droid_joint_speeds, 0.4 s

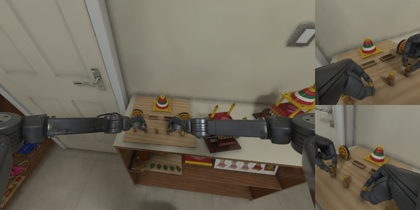R joints 76 43 -110 107 -154 31 -74, 510 -58 50, -5 50 -86, 99 10 0, 0, tips 13 30 104, 13 49 105, 5 36 60, -9 34 53, -18 33 48. L joints 77 44 -110 105 30 -29 102, 519 66 51, -6 -50 -87, -99 11 0, 1, tips 13 -29 105, 15 -47 106, 5 -36 60, -8 -34 53, -18 -33 48. Torso joints 753. Base. Head 0 45. Camera 136 0 606, 70 0 -71, 0 -100 0

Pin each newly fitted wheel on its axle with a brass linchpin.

[0.26, 0.06, -0.09, 0.17, 0.19, 0.07, -0.02, 1.00, -0.001, -0.020, 0.006, -0.002, 0.019, 0.006, 0.000, 0.000, -0.007, 0.000, 0.000, -0.006, -0.001, 0.000, -0.006, 0.25, 0.06, -0.08, 0.17, 0.19, -0.07, -0.03, 1.00, 0.000, 0.000, 0.000, 0.000, 0.000, 0.000, 0.000, 0.000, -0.008, 0.000, 0.000, -0.004, 0.000, 0.000, -0.006, -0.005, 0.000, 0.000, 0.000, 0.00, 0.00]
